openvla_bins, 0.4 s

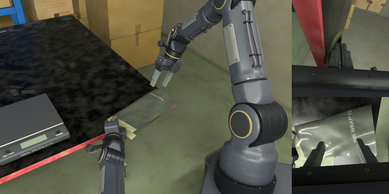R 56 -57 1098, -38 83 41, 71 -2 71, 64. L -120 89 1023, -6 -49 87, -13 -86 -50, 2. Camera 1524, 3 -79 -62

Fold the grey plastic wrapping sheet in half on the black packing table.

113 150 122 156 136 81 161 128 128 128 128 128 128 8
